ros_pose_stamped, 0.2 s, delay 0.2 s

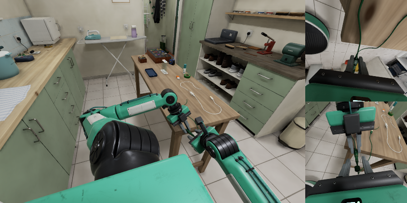R 389 413 62, 11 76 -65, 88 23 41, 36. L 387 470 38, 40 -37 -84, 92 22 34, 15. Camera 80 87 567, 24 76 -60, 95 -30 0
right_pose: {position: {x: 0.3889, y: 0.4130, z: 0.0623}, orientation: {x: -0.490, y: -0.763, z: -0.382, w: 0.177}}
right_gripper: {position: 0.0361}
left_pose: {position: {x: 0.3869, y: 0.4697, z: 0.0381}, orientation: {x: 0.624, y: 0.729, z: -0.010, w: 0.281}}
left_gripper: {position: 0.0150}

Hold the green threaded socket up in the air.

right_pose: {position: {x: 0.3852, y: 0.4077, z: 0.0737}, orientation: {x: -0.490, y: -0.763, z: -0.383, w: 0.176}}
left_pose: {position: {x: 0.3689, y: 0.5474, z: 0.0386}, orientation: {x: 0.682, y: 0.684, z: -0.051, w: 0.255}}
left_gripper: {position: 0.0000}
